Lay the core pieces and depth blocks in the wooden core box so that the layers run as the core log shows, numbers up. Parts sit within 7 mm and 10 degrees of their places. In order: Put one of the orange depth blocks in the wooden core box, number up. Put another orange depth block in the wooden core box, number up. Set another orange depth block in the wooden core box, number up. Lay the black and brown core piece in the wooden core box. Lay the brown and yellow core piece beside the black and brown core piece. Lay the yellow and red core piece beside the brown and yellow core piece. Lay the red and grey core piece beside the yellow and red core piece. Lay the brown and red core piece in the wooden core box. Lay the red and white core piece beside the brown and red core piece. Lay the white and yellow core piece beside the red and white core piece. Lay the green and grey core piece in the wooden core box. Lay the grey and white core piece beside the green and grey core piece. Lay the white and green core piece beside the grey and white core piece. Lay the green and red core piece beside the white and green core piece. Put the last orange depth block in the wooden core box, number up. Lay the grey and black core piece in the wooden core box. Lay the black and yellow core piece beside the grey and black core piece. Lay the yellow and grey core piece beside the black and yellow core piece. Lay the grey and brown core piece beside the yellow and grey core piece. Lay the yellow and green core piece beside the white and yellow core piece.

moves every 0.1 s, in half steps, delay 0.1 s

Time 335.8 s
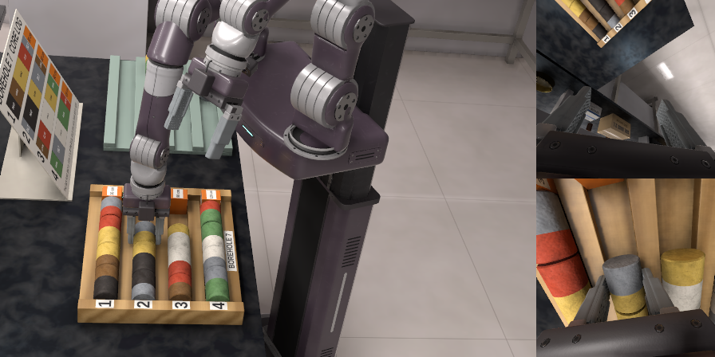C535 R472799602500600501599500511052e482676624 L493698547473592473571500429094e555621610

hold
hold
R500494503
R500478503
R500458506500502500500
R495440528
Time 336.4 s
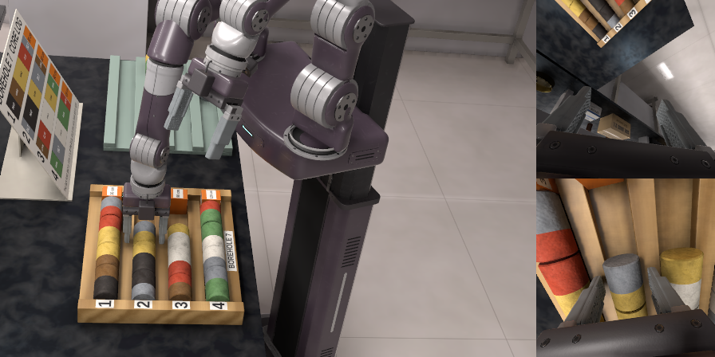C535 R472797601500600501599500511062e482674625 L493698547473592473571500429094e555621610

R486432554500506500500
R477450586500518500500
R468472612501534499500
R467488625501552499500
R470498628500566500500
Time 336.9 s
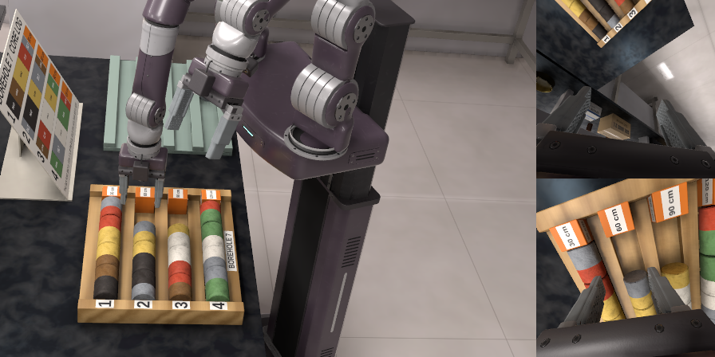C535 R467783618500600500600500496062e477659636 L494698547473592473571500429094e555621610

R473500628500574500500
R476500630501576499500e458494585 Le501500501
R480500632501576499500e475500605 Le501500501
R488502634500576500500e485502609 Le501500501
R494504634500576500500e487502605 Le499500501
